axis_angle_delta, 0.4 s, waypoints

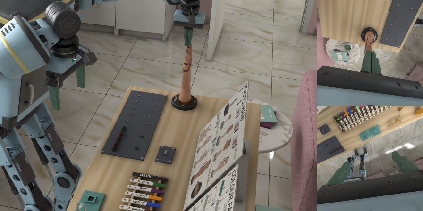R 401 -321 430, 0 0 -100, 0 -100 0, 110. L 484 378 287, 0 1 -100, -98 -19 0, 1. Base. Camera 1004 -1190 1100, -31 77 -56, 92 39 3

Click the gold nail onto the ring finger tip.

right position: 0.0 0.0 0.0
left position: 0.0 0.1 -0.6; rotation: 0.91 -0.39 0.14 0.3; gripper: 0.0
base: 0.0 0.0 0.0
